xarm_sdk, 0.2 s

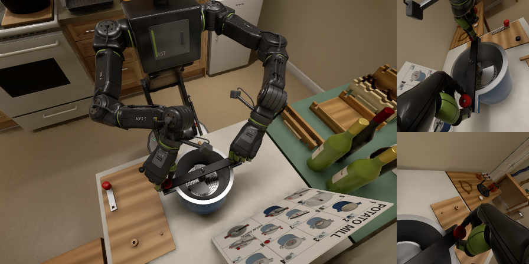R 609 -212 183, 1 1 -100, 49 -87 0, 12, tips 13 29 124, 15 67 126, 6 45 62, -10 43 56, -22 42 51. L 617 32 182, 0 -1 -100, -49 87 0, 14, tips 16 -27 124, 15 -66 125, 6 -45 63, -10 -43 56, -22 -42 51. Base. Camera 849 -213 759, -53 24 -81, 41 91 0
right.set_servo_cartesian([609.1, -211.7, 183.0, -179.8, -0.7, 29.6])
right.set_gripper_position(109)
right.move_thumb(13.0, 28.9, 124.2)
right.move_index(14.6, 67.1, 125.6)
right.move_middle(6.1, 45.3, 62.2)
right.move_ring(-10.4, 42.9, 55.6)
right.move_little(-21.9, 41.8, 50.9)
left.set_servo_cartesian([616.7, 32.2, 182.2, -179.7, -0.2, -151.0])
left.set_gripper_position(120)
left.move_thumb(15.5, -27.1, 123.9)
left.move_index(15.5, -66.3, 125.2)
left.move_middle(6.5, -45.0, 63.3)
left.move_ring(-10.1, -43.1, 56.5)
left.move_little(-22.0, -42.0, 51.2)
base.move(0.0, 0.0, 0.0)

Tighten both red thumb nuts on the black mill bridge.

right.set_servo_cartesian([608.6, -210.8, 181.1, -179.5, -0.5, 16.4])
right.set_gripper_position(0)
right.move_thumb(17.6, 41.3, 121.2)
right.move_index(16.8, 51.9, 121.6)
right.move_middle(6.1, 45.4, 62.2)
right.move_ring(-10.6, 43.1, 55.2)
right.move_little(-21.5, 41.7, 50.9)
left.set_servo_cartesian([615.8, 31.4, 181.1, -179.8, -0.3, -163.9])
left.set_gripper_position(0)
left.move_thumb(15.5, -31.2, 123.1)
left.move_index(16.1, -61.5, 124.3)
left.move_middle(6.5, -44.1, 64.8)
left.move_ring(-10.1, -42.0, 57.6)
left.move_little(-20.9, -40.8, 52.8)
base.move(-0.1, -0.1, 0.0)
